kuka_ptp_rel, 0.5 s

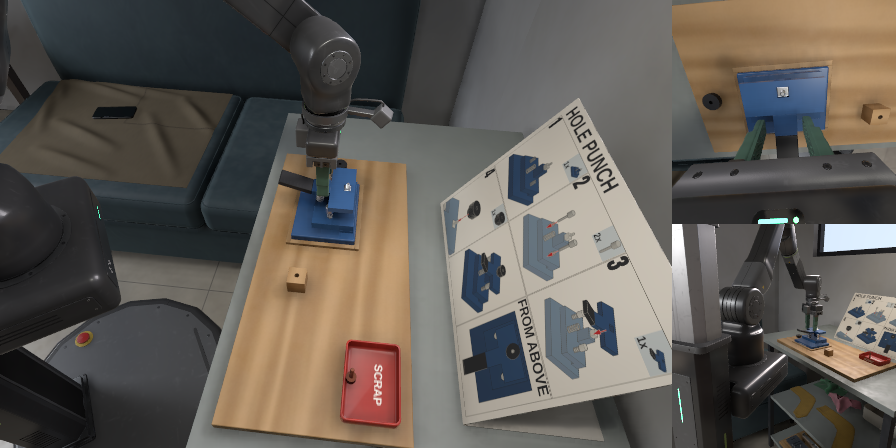R joints 4 45 89 0 46 30, 547 -98 871, 0 0 -100, -56 -83 0, 47. Torso joints 464. Camera 312 -538 1346, 33 55 -77, 87 -48 3

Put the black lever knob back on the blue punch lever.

PTP_REL {A1 -7.05, A2 4.26, A3 -9.76, A4 -0.12, A5 5.29, A6 -13.53}
GRIP(44.4)
